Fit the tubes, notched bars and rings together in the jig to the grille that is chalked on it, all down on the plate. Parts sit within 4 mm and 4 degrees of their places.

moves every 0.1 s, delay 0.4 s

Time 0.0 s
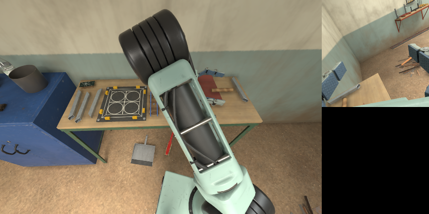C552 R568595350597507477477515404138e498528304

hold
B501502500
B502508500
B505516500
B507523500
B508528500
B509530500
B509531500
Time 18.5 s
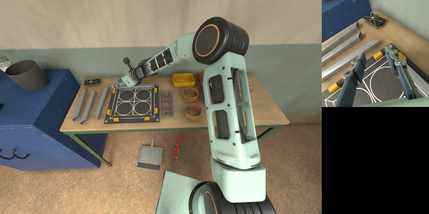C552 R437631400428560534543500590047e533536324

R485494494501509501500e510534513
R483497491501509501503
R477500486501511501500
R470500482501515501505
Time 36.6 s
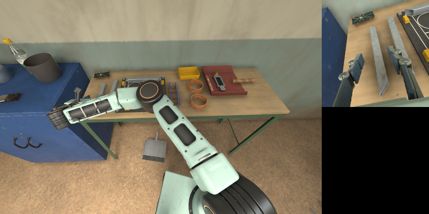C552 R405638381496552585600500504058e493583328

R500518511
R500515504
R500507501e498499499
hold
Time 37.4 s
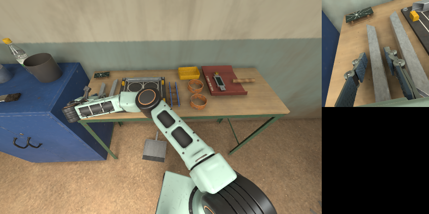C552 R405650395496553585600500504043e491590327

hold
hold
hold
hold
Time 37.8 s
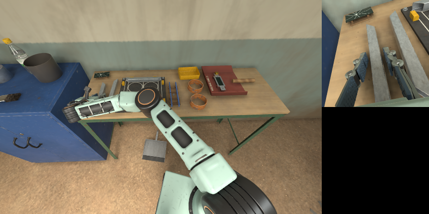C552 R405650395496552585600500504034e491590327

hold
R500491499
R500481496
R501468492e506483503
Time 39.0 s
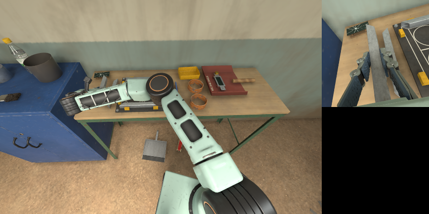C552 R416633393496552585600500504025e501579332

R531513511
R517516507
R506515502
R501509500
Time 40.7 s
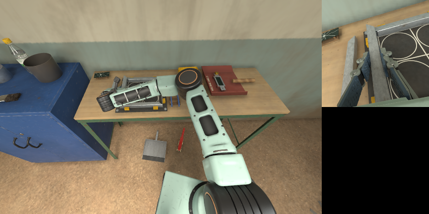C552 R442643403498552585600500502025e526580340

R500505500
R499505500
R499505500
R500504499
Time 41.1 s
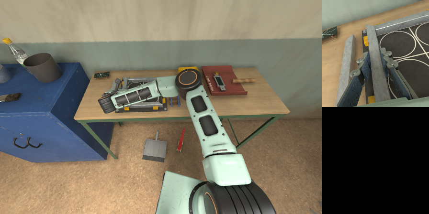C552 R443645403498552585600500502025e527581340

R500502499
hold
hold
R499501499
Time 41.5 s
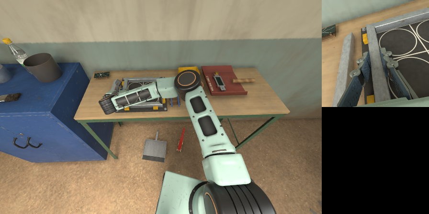C552 R443647403498552585600500502025e526582340

R499501498
R499500497
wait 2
R500500500
hold
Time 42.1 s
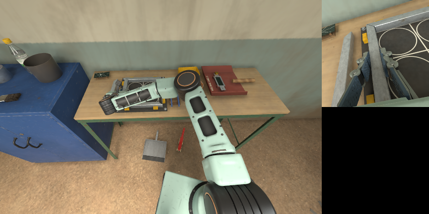C552 R443648403498552586600500502025e526582340

hold
hold
R500500500500500500514
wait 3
R500499500
R500492500
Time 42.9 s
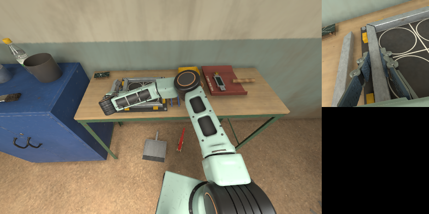C552 R443648402498552586600500502026e526582340

R499482500
R499470497e504484499
R498463492499500500510e504479498
R486473483499501500500e488486496
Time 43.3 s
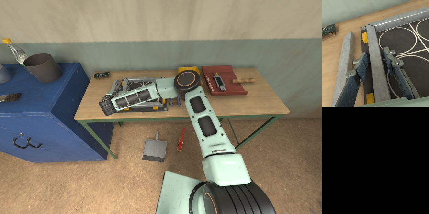C552 R443648402498552586600500502039e526582340

R469491475500502500517e468501494
R462506473e458511492
R465510476501502499503e460512490
R473510482
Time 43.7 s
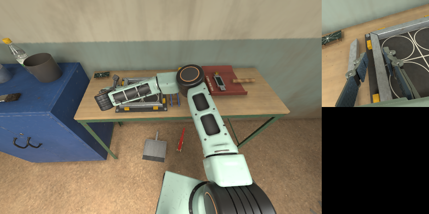C552 R442636401498552585600500502039e527575339

R481508487500501500500
R491505493
hold
hold
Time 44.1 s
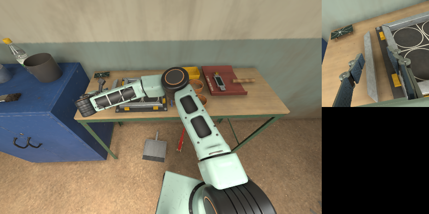C552 R428635390501552585600500499059e512577336

R500503508500500500484
R499506516
R499510524500499501500e503509502
R500512528e502510502
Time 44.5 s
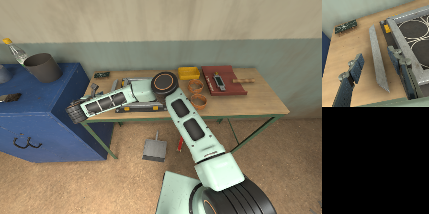C552 R423638387502552585600500498059e505579334

R501516527e500511501
R499518521e498513500
R499518512e499514500
R500515504e499510500
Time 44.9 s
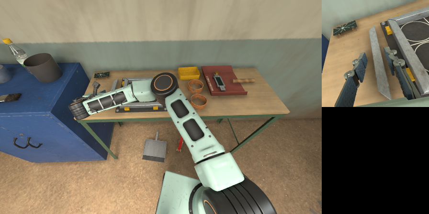C552 R422640393501552585600500499043e506581334

R500508500e499505500
R500503500e500501500
hold
R500500500500500500472
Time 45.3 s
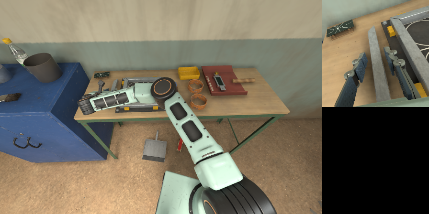C552 R423647402501552585600500499043e505586334

hold
hold
hold
hold
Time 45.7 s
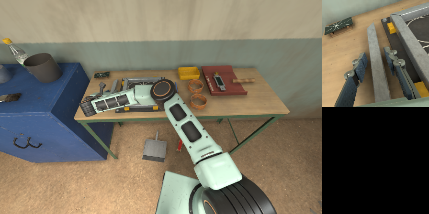C552 R422650403500552585600501499043e505588334

hold
hold
hold
R501490498
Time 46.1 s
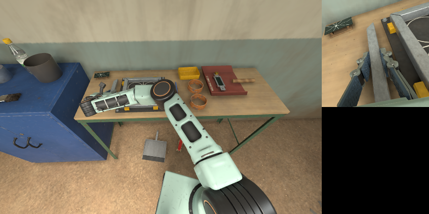C552 R422650403501552585600501499025e505588334

R501479496
R502466492e507482502
R506461488e512479503
R524470492e525478507
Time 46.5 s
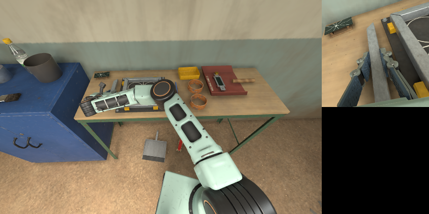C552 R422650402501552585600500499025e505587334

R542484500e542483511
R553495505500500500500e549486511
R554498506e551488508
R553499505500500499500e551491505
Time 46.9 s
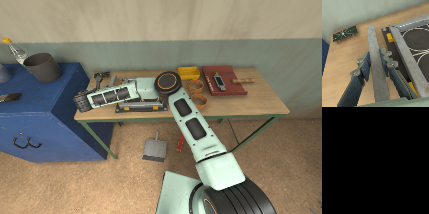C552 R425635398500552585600501500025e508580335

R554499506e551492502
R553499506500500500500e550490498
R552500506e549491495
R553500506500500500500e550490491
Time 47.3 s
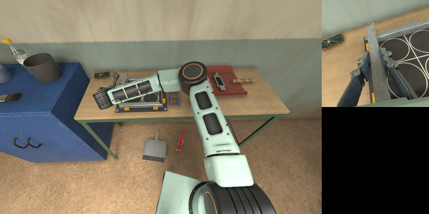C552 R447633399499552585600501500025e529573339

R553499506e549490488
R553499505e549491485
R552500505500499499500e547492482
R545506504e539498484
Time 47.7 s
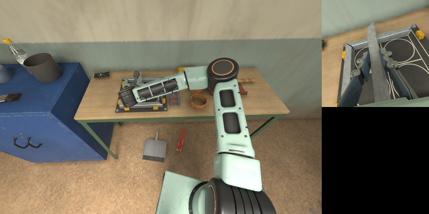C552 R471633401499552585600501501025e551569338

R537512504
R521516502500501500500
R508516500
R501510500
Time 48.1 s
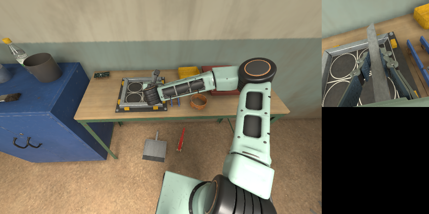C552 R494634403498552585600500503025e573565331

hold
hold
hold
hold
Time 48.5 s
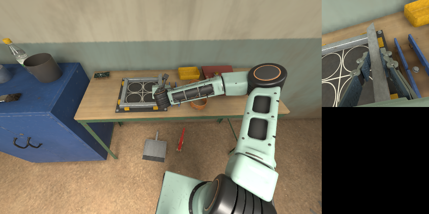C552 R502641404498552585600500502025e581568328

hold
R501501499
R501504499
R501505500e501508501
R500505500
R500505500
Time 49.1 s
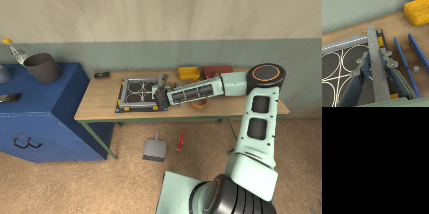C552 R502641404498552585600500502025e581568328

R498504499
R498504499
R498504500
R499504500
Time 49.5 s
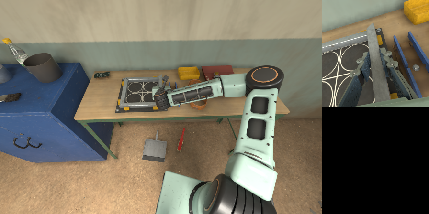C552 R502643404498552585600500502025e581571328

R500505499
R501505499
R501505500
R501504501
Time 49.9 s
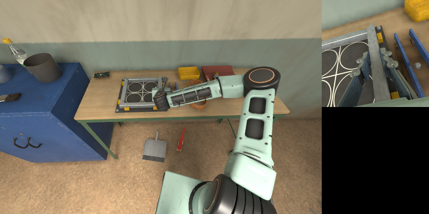C552 R501645404498552585600500502025e580572329

R501504500
hold
hold
R501501500500500500500
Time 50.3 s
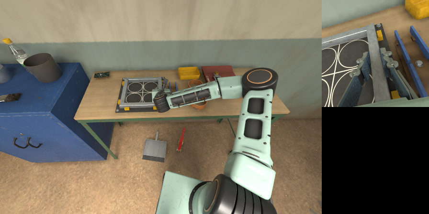C552 R501647404498552585600500502025e580573330

R502501499
R502501498
R502501497
hold
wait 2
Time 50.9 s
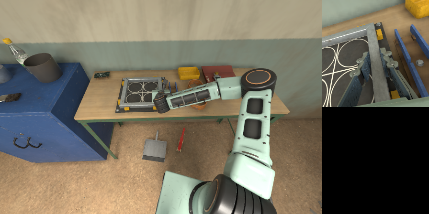C552 R501648404498552585600500502025e580574330

R500499500500500500500
hold
hold
hold
R500500500500500500514
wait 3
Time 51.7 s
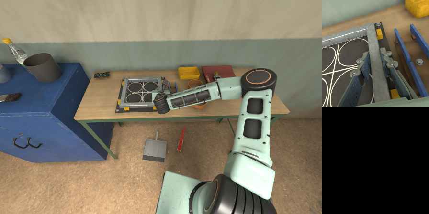C552 R501648403498552586600500503025e580574330

R500497500
R501489500
R502478498e503485495
R502467495e507476491
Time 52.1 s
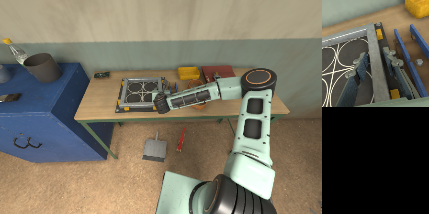C552 R501648403498552586600500502039e580574330

R507465489498500500500e509473487
R519478478496500499500e520476481
R530492471495500499497e527482476
R532502472495500500500e528488475
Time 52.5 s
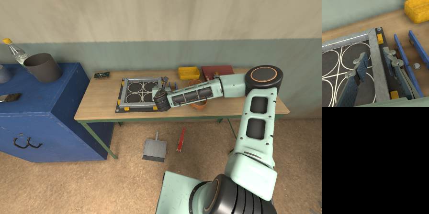C552 R502641403498552586600500503039e581570329

R527507476495501500500e524493479
R519508483496501500500
R512506490497500500500
R506503496
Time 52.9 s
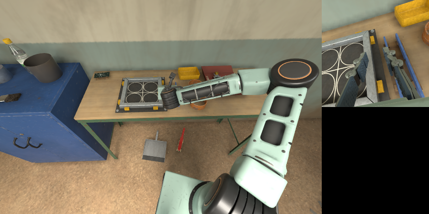C552 R511633393498557582600500503036e589559320

hold
hold
hold
R499506507500500499484
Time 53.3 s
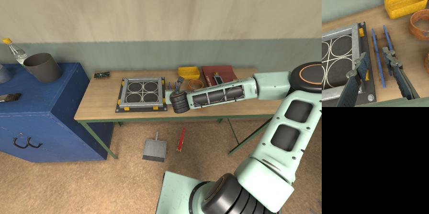C552 R518636386498561579600500502036e597557313

R499513514
R499520516
R499522513e496521511
R499520508e497520509
R500516504e499514505
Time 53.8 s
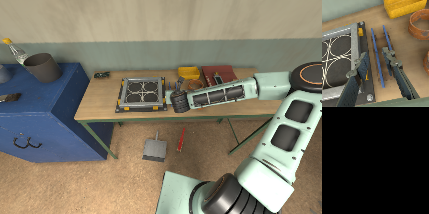C552 R518637387498561579600500502033e596557314

R500510501
R500503500
hold
R500500500500501500480
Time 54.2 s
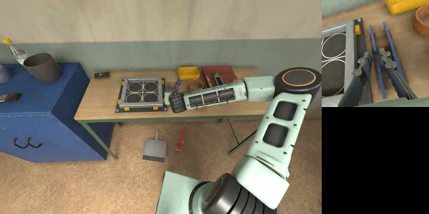C552 R518646393499561579600499502020e595565318

R500500500
R500500500500500500500
hold
hold
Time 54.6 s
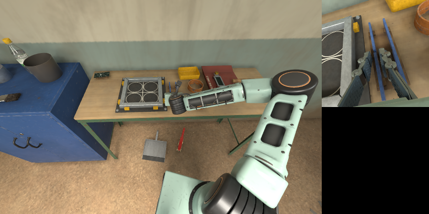C552 R518648393498561579600499502020e595567318

hold
hold
hold
R500490498
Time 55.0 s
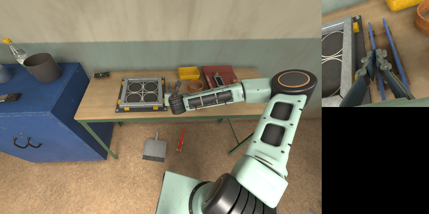C552 R518648393499561579600499502006e594567319

R500478495
R499466491500499500500e505474487
R498461488500497500500e507472482
R493471494501491500500
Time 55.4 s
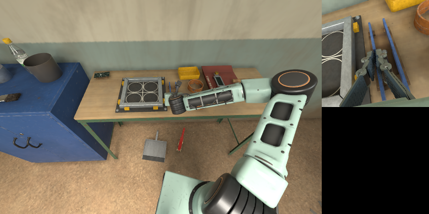C552 R518648393499561579600499502005e595567319

R486486502501485500500
R483496507500482501500
R483499507500481501500
R484500507501481500500
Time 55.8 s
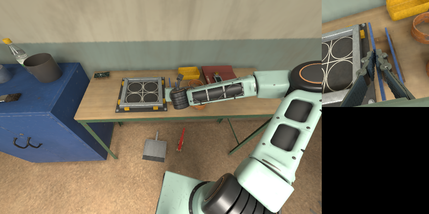C552 R517634389496561579600499506005e596556313

R484500507501481500500e504499495
R484500507500482500500e500496497
R484500507500482500500e494489500
R483500507500481500500
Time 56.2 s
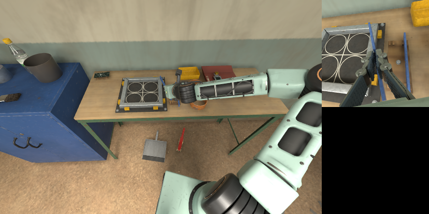C552 R510632392474561575594500533005e600553307

R483499507500481501500
R483499506500482501500
R483499506501482500500
R483499506501482500500
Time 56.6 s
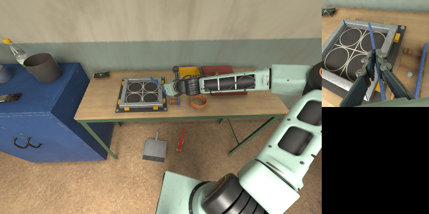C552 R504633394457561566583499555005e599550306

R483499507500482500500
R483499507500482499500
R483499506501482499500
R484500505501482500500
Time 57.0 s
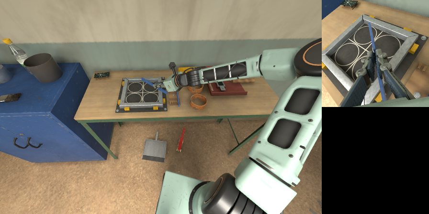C552 R495633398437561549561500579005e588540310

R484501505500482500500e475513519
R483501506500482500500e468514520
R483501506501483500500e466516521
R485506506501485500500e470521520
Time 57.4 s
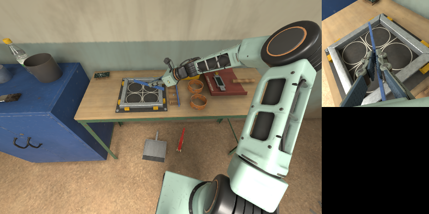C552 R488633401427562529536499593005e572537317

R488512504500487500500e474525519
R492516502500492501500e480520514
R497516501501497501500e492514509
R500510500
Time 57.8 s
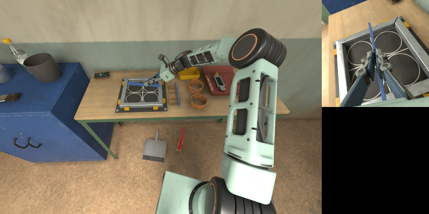C552 R481633404422562508509499600005e559543326

R501503500500500500500
hold
hold
hold
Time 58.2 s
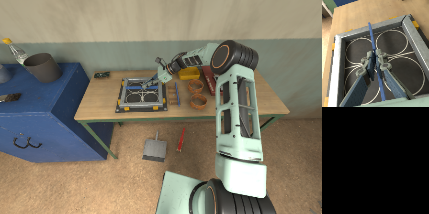C552 R479640405421561499498499600005e551552333

R500501500
R500504499499500500500
R500505499
R500505500
R500504500
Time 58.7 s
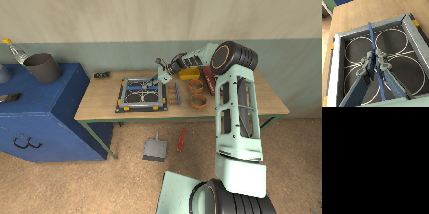C552 R479641405421562499498500600005e551552333

R500504500
R500505500
R501505500
R501505499
